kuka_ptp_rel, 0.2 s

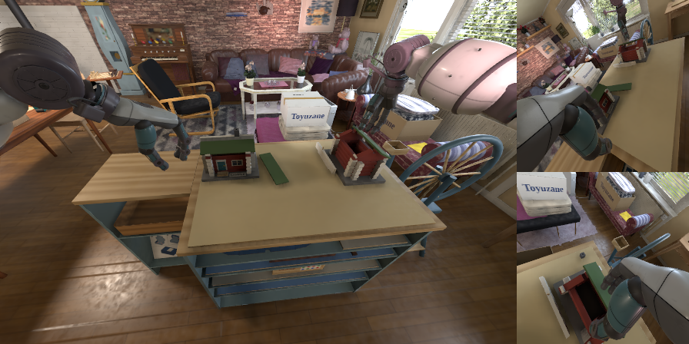R joints 115 57 -80 74 74 -96 76, 813 -512 1074, -19 35 -92, 44 -81 -40, 70, tips 22 12 153, 30 103 154, 6 103 155. L joints 114 66 -73 127 84 -68 23, 601 176 1133, 0 0 -100, -76 65 0, 31, tips 21 -32 153, 30 -83 155, 6 -83 155. Torso joints 453. Base. Head -6 42. Camera 213 -9 1416, 74 -8 -67, -11 -99 0

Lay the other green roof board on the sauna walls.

R: PTP_REL {A1 0.36, A2 0.04, A3 -0.13, A4 3.40, A5 -0.02, A6 2.87, A7 -9.51}
R: GRIP(70.4)
L: PTP_REL {A1 0.15, A2 0.01, A3 0.11, A4 0.01, A5 0.12, A6 -0.11, A7 -0.01}
L: GRIP(30.7)
SET_torso({t1 -1.1})
